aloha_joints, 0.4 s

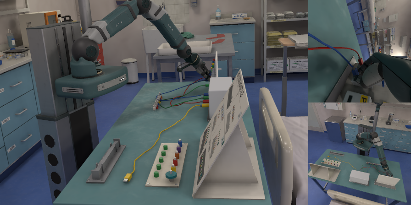R joints -67 55 87 -12 -49, 350 641 67, 56 15 -81, -24 97 1, 0, tips 18 39 122, 16 62 125, 7 44 63. Torso joints 699. Base. Camera 1102 -1206 554, -49 82 -29, 87 49 -8
[-1.166, 0.953, 1.525, -0.210, -0.857, 0.00, 0.018, 0.039, 0.122, 0.016, 0.062, 0.125, 0.007, 0.044, 0.063, 0.699, 0.000, 0.000, 0.000]

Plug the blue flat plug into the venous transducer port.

[-1.159, 0.965, 1.505, -0.205, -0.855, 0.00, 0.021, 0.071, 0.105, 0.023, 0.025, 0.106, 0.007, 0.045, 0.063, 0.699, 0.000, 0.000, 0.000]
